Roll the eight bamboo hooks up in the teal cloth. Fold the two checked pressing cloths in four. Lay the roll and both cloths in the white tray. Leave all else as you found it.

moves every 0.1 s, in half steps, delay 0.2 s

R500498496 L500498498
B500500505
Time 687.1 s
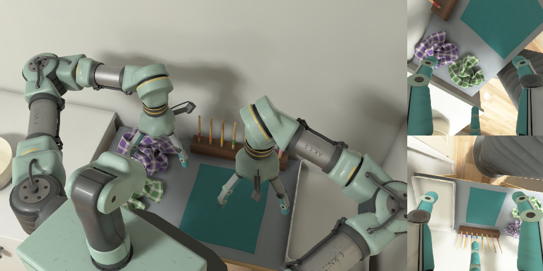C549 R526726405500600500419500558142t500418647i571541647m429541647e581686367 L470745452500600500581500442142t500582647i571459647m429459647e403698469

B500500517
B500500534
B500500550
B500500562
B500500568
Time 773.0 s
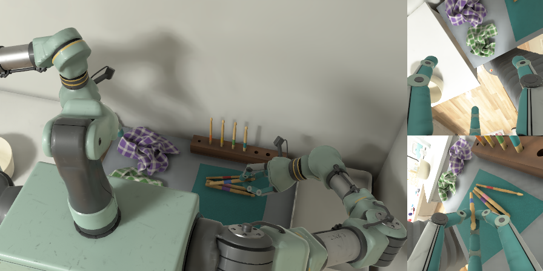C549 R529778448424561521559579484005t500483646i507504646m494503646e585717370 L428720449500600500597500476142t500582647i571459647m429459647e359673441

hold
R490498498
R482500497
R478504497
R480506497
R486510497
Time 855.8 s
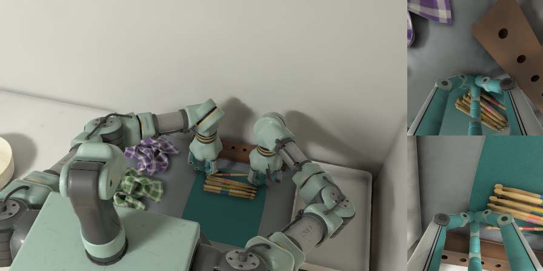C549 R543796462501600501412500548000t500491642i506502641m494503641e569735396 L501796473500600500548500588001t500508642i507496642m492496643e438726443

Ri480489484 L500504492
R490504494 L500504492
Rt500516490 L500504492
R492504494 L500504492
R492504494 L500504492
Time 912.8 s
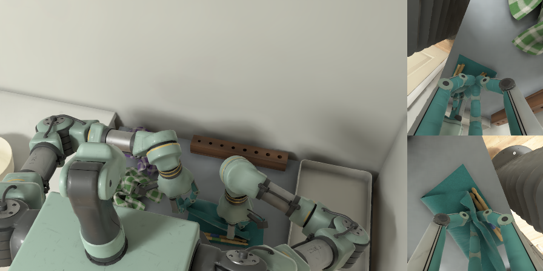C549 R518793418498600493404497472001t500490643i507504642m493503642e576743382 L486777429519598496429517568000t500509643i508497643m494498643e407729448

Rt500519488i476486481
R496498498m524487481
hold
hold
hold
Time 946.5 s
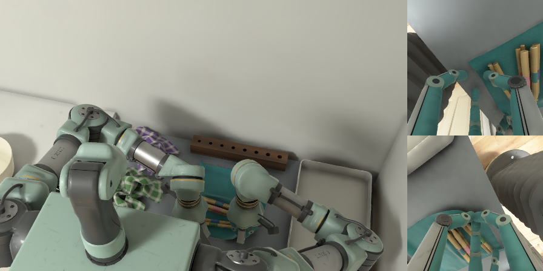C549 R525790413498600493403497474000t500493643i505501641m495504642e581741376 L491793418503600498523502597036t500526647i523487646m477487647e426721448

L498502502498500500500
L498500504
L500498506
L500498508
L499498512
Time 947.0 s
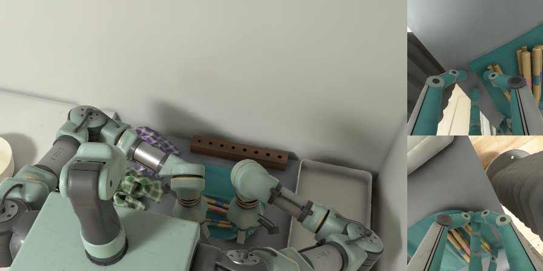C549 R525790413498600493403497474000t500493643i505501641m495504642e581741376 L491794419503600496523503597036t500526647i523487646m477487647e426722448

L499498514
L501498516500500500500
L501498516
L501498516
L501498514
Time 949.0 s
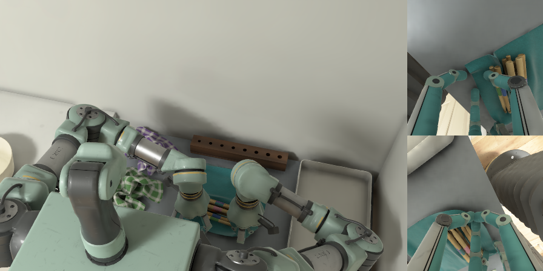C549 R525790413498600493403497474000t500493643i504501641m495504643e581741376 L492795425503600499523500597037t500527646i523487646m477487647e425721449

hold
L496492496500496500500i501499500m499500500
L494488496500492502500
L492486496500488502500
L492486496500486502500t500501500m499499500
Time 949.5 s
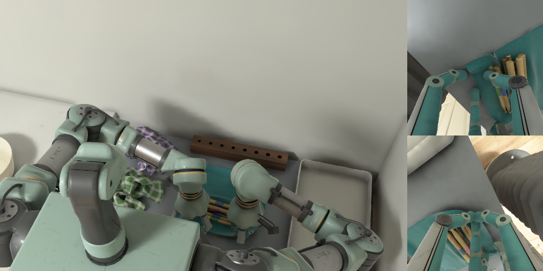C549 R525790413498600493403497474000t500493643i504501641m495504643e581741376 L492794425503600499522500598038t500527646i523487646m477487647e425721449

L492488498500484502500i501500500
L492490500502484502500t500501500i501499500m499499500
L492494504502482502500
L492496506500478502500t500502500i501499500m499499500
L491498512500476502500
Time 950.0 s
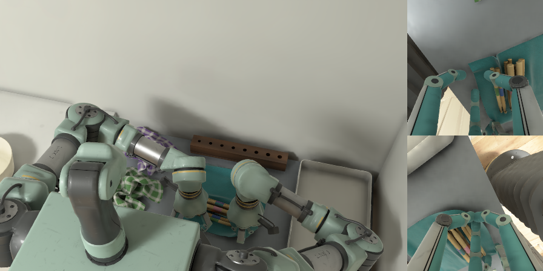C549 R525790413498600493403497474000t500493643i504501641m495504643e581741376 L491792425502600500510500600040t500528646i524486646m476486647e425720449

L491498516500474502500i501499500m499499500
L491500516500474502500
L493500514500476502500i501500500m499500500
L496500508500482500500
L498500504
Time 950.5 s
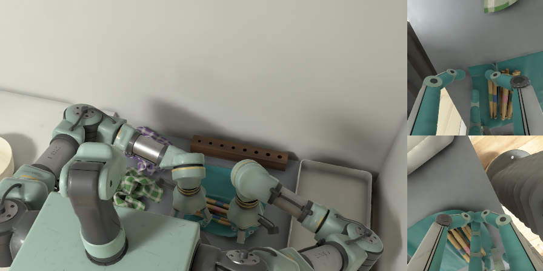C549 R525790413498600493403497474000t500493643i504501641m495504643e581741376 L489793428500600499492501600043t500530646i526485646m474485647e423721449

L498504500
L498506500
L498508500
L498508500
L498506498
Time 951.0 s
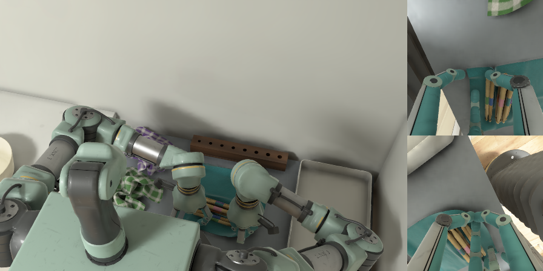C549 R525790413498600493403497474000t500493643i504501641m495504643e581741376 L489794429500600500489500599044t500530646i526485646m474485647e423722449

hold
L498500498
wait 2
L498500498
L498502498
L498504498
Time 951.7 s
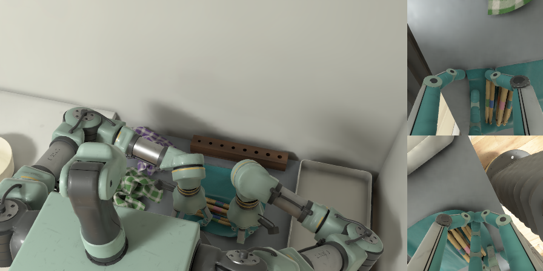C549 R525790413498600493403497474000t500493643i504501641m495504643e581741376 L489795429500600500489500599043t500530646i526485646m474485647e423723448

L498504498
hold
L496504500t500501501
hold
Lm499499501
Lt500498500i496502499m503502499
L498504498t500491497i487507495m512507495
Lt500484494i480512491m520512491
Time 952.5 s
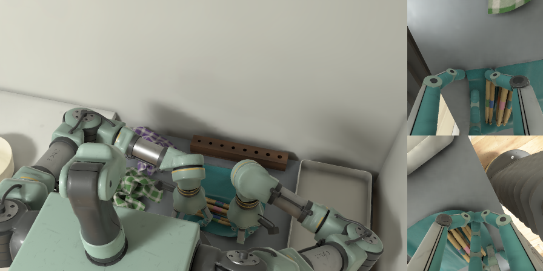C549 R525790413498600493403497474000t500493643i504501641m495504643e581741376 L489795429501600500489500599042t500529646i525485646m475485646e423723448

hold
Lt500490497i488507495m512507495
L500498498t500497501i498501501m502501501
L500500498t500501502i501498503m499498503
L500504498t500503502i503497503m497498503
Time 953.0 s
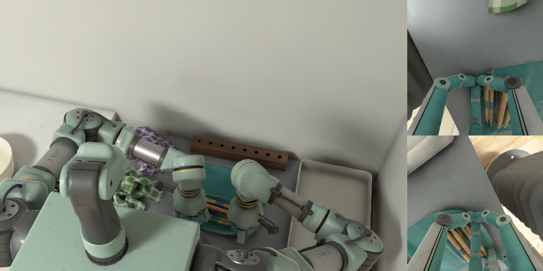C549 R525790413498600493403497474000t500493643i504501641m495504643e581741376 L490796429500600500489500599005t500513642i508496640m492496640e423724448

L498506498t500503502i503498503m497498503
Lt500503503i504498503m496498503
Lt500504504m496498503
L498504498t500505503i504498502m496497503
L498504498t500506503i504498502m496497503
L498504498t500508503i506497502m493496503
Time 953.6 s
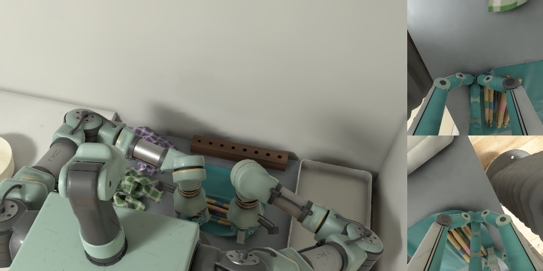C549 R525790413498600493403497474000t500493643i504501641m495504643e581741376 L490796429501600500489500599009t500513643i511494644m489494643e423724448

Lt500510503i508495502m491495503
L498504498t500510503i508495502m490495503
Lt500510503i507495502m491495503
L496504500t500509503i506496502m491495503
L496504500t500502502i500500501m499499501
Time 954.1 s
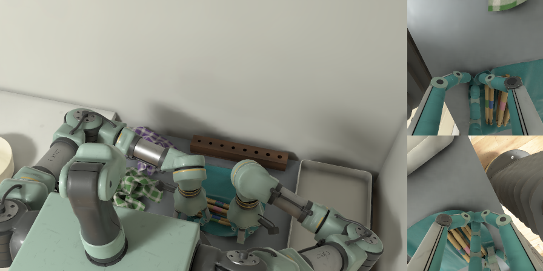C549 R525790413498600493403497474000t500493643i504501641m495504643e581741376 L490796429501600500489500599023t500520645i518490645m484491645e424724448

L498504500t500495499i492504497m507504497
L498504498t500489496i484509493m516509493
Lt500486494i481511490m519511490
Lt500487494i483510490m517510490
Lt500493498i490505495m510505495
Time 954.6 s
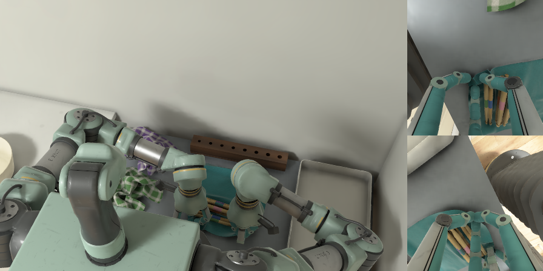C549 R525790414498600493403496474000t500493643i504501641m495504643e581741376 L490796429500600500489500599003t500512642i508496641m493497641e424724448

L498500498t500497499i495502498m505502498
L498502498t500499501i498501500m502501500
Lt500501501i500499501m500499501
Lt500502502i501498502m498498502
L500504498t500503502i502498501
Lt500504503i503498502m496497503
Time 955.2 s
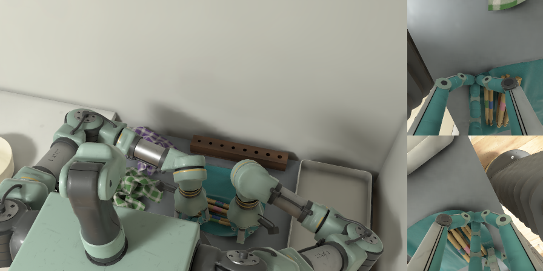C549 R525790413498600493403497474000t500493643i504501641m495504643e581741376 L490796429500600500489500599005t500511643i510495643m492495643e424724448

Lm497498502
L500502498t500499501i496502499m503502499
Lt500494498i489506495m510506495
L500504498500500500500
Lt500490495i485509490m515509490
Li485508491m514508491
L500502498t500484490i478512483m522513483
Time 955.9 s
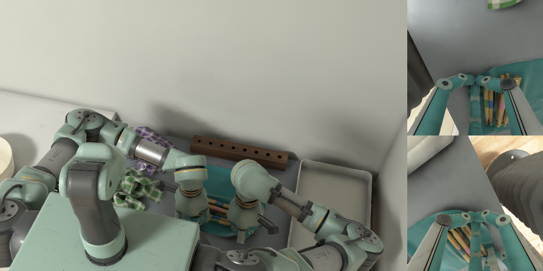C549 R525790413498600493403497474000t500493643i504501641m495504643e581741376 L491796429500600500489500599002t500510643i508496644m493496643e424724448

Lt500482489i475514480m524514480
L500504496t500481489m525514480
L500504498
L500504498
L500502498i474514479
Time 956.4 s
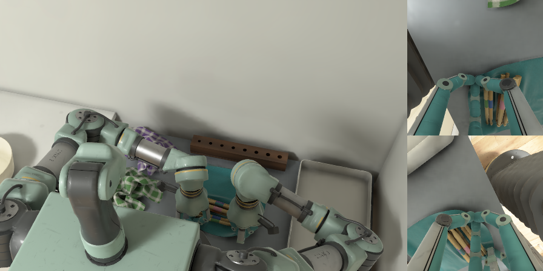C549 R525790413498600493403497474000t500493643i504501641m495504643e581741376 L491796428500600500489500599002t500509643i508496644m493496643e425724448

Lt500482488
L500504498
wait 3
L498502498
hold
hold
L498500498
L498496498
R498496500 L498492498
L498488500
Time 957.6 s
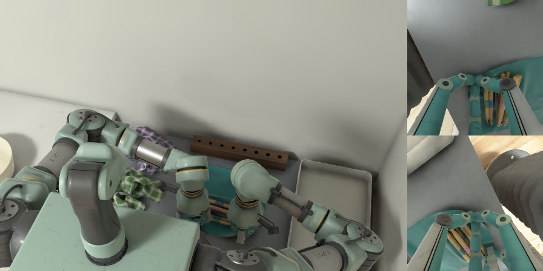C549 R525790413498600493403497474000t500493643i504501641m495504643e581741376 L491796428500600500489500599001t500509643i508496644m493496643e425724448

R498494500 L498486500500500498500
R498494500 L498484500
R500494500 L498484500
R500494502 L498484500500500498500
R500494502 L498486500
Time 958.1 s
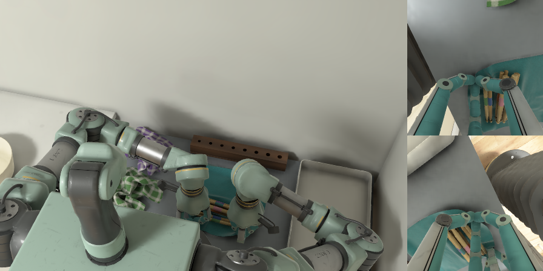C549 R525790414498600493403497474000t500493643i504501641m495504643e581740376 L492794428501600500489500599001t500509643i508496644m493496643e425723448

R500492504 L498486502498500496500
R500490504 L498484504
R500488506 L498484506498500496500
R500488508 L498484506500500496500
R502486510 L500484508500500496500
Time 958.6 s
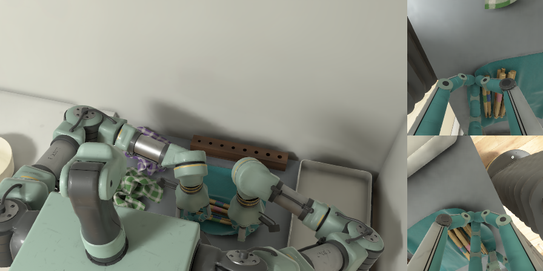C549 R525789415498600493403497474000t500493643i504501641m495504643e581739377 L492791429503600499489501599001t500509643i508496644m493496643e423721449

R501484512 L500484510500500496500
R501484512 L499484512498500496500
R501482514 L499484512
R501484514 L499484512498500496500
R502486510 L500488508
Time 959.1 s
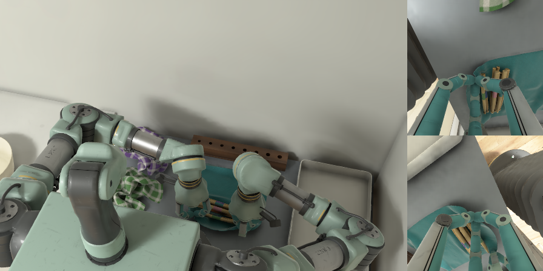C549 R526787417498600493403497474000t500493643i504501641m495504643e582737379 L492789431505600499489502599001t500509643i508496644m493496643e421720450

hold
hold
hold
hold
hold
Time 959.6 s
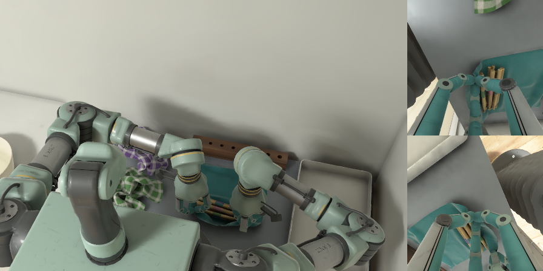C549 R527785419498600493403497474000t500493643i504501641m495504643e582736380 L492787433507600498489503599001t500509643i508496644m493496643e420720450

hold
hold
R500494504 L498496504
R502492510 L498494510
R503490516 L497492514
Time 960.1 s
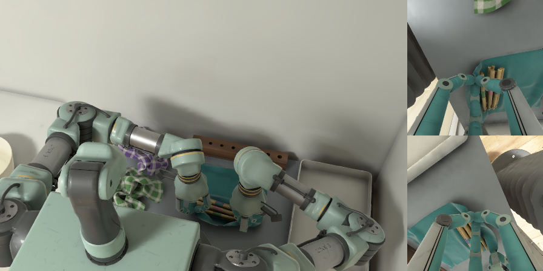C549 R527785419498600493403497474000t500493643i504501641m495504643e582736380 L492787433507600498489503599001t500509643i508496644m493496643e420720450

R503490518 L497492516
R505490518 L497492516
R505492518 L499494516
R505492516 L499494516
R505494516 L499496516
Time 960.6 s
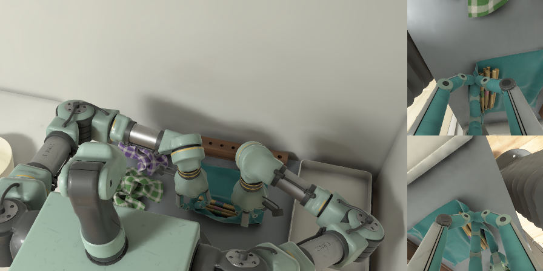C549 R528783423498600493403496474000t500493643i504501641m495504643e581735382 L492786436507600498489503599001t500509643i508496644m493496643e420718450

R505496516 L499496514
R503498516 L499498514
R503498516 L499498514
R503498516 L499498516
R503498516 L499498516
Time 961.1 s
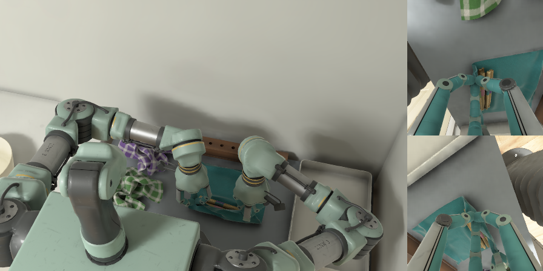C549 R529783426498600493403496474000t500493643i504501641m495504643e581734383 L493786440507600498489503599001t500509643i508496644m493496643e420718450

R503498516e490510508 L501498514
R503498516 L501498514
R503500516 L501500514
R503502516 L501500514
R503502516 L499500514
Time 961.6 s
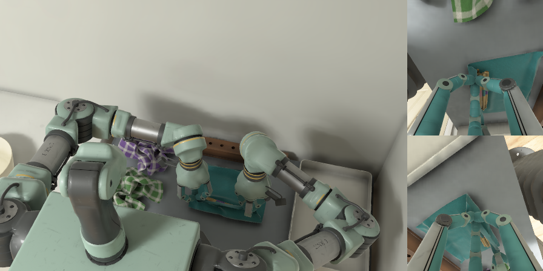C549 R530784430498600493403496474000t500493643i504501641m495504643e579735384 L493786443507600498489503599001t500509643i508496644m493496643e420717450

L500500508
hold
L498498500
hold
hold
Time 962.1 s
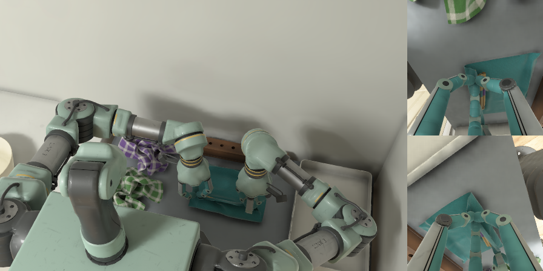C549 R531784432498600493403496474000t500493643i504501641m495504643e579736385 L494787445507600498489503599001t500509643i508496644m493496643e420717450

R500500506 L498500506
R501502512 L499500512
R503504516 L499502516
R503504516 L501502516
R503506516 L501504514
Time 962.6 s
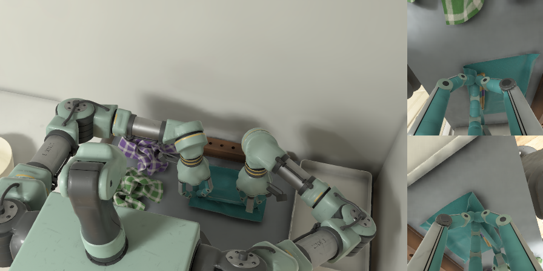C549 R532785434498600493403496474000t500493643i504501641m495504643e578736386 L494787447507600498489503599001t500509643i508496644m493496643e420718450

R503506516 L501504514
R503506514 L499504512
R503506514 L499504514
R501508512 L499506512
R501510512 L499506512
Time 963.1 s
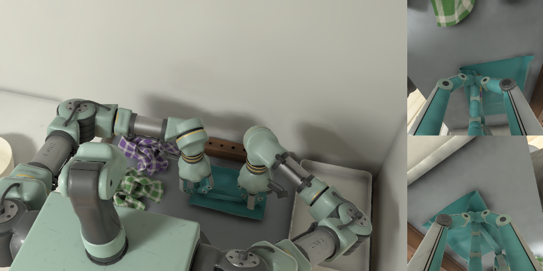C549 R533787437498600493403496474000t500493643i504501641m495504643e576737387 L494788450507600498489503599001t500509643i508496643m493496643e421718450

R502510510 L500506510
R502510510 L500506510
R502510510 L500508508
R502512510 L500510508
R502512508 L500510508
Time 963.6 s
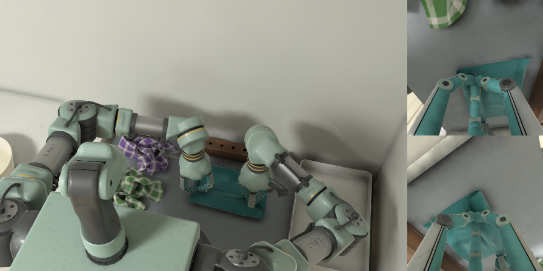C549 R533789440498600493403496474000t500493643i504501641m495505643e575739387 L495790452507600498489503599001t500509643i508496643m493496643e421719450

R500512508 L500510508
R500508504
hold
hold
L496498498
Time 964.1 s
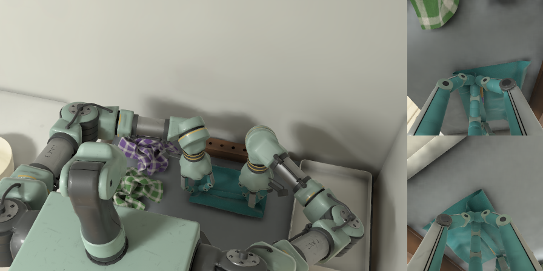C549 R534792442498600493403496474000t500493643i504501641m495504643e573741387 L495792454507600498489503599001t500509643i508496643m493496643e422720450

hold
hold
hold
hold
hold
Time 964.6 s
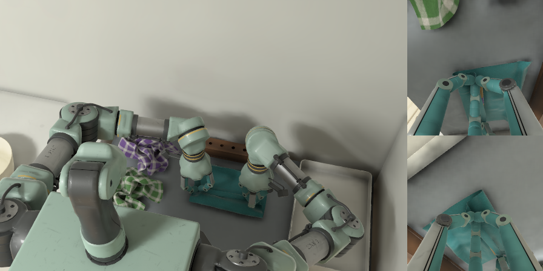C549 R534792442498600493403496474000t500493643i504501641m495505643e573741387 L495793454507600498489503599001t500509643i508496643m493496643e422720450

hold
hold
hold
hold
hold
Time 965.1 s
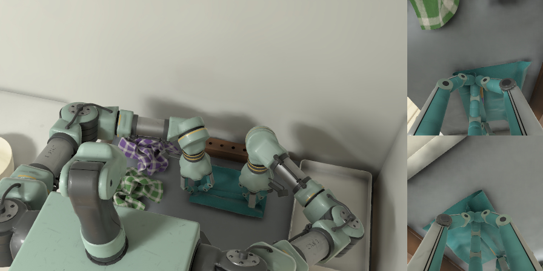C549 R534792442498600493403496474000t500493643i504501641m495505643e573741387 L495793454507600498489503599001t500509643i508496643m493496643e422720450

hold
hold
hold
hold
hold
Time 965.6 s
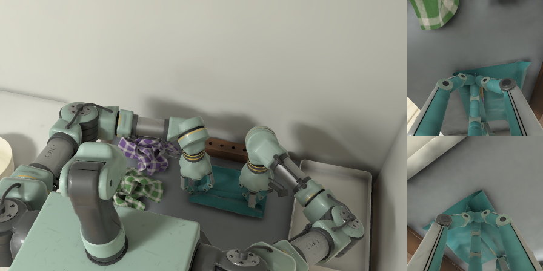C549 R534792442498600493403496474000t500493643i504501641m495505643e573741387 L495793454507600498489503599001t500509643i508496643m493496643e422720450

hold
hold
hold
hold
hold
hold
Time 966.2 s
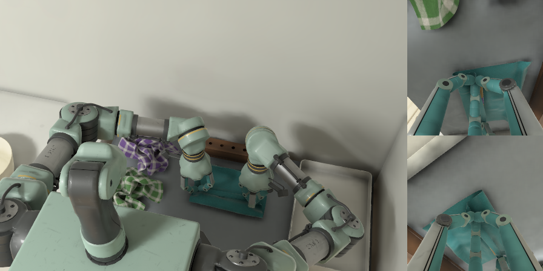C549 R534792442498600493403496474000t500493643i504501641m495505643e573741387 L495793454507600498489503599001t500509643i508496643m493496643e422720450

hold
hold
hold
hold
hold
